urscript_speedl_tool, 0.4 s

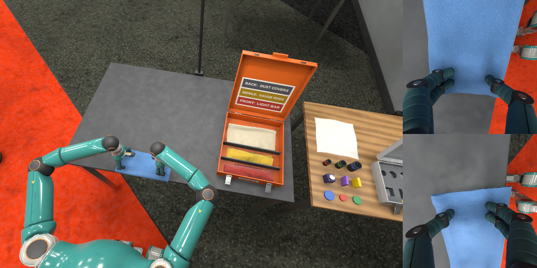R -155 1106 368, 0 100 -1, -18 -1 -98, 56, tips 0 -37 145, 12 36 147, -12 36 147. L -368 1105 397, 1 100 0, -17 1 -99, 56, tips 0 37 145, 12 -36 147, -12 -36 147. Base. Camera 1124, 4 89 46, 100 -5 0

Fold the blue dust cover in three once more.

speedl(in_tool([-0.001, 0.044, -0.001, 0.01, 0.00, 0.00]), a=5) # right
rq_move(140) # right
set_thumb([0.000, 0.001, 0.002]) # right
set_index([0.000, 0.000, 0.000]) # right
set_middle([0.000, 0.000, 0.000]) # right
speedl(in_tool([-0.001, 0.043, 0.000, 0.00, 0.00, 0.00]), a=5) # left
rq_move(143) # left
set_thumb([0.000, 0.000, 0.000]) # left
set_index([0.000, 0.000, 0.000]) # left
set_middle([0.000, 0.000, 0.000]) # left
set_base([0.000, 0.000, 0.000])
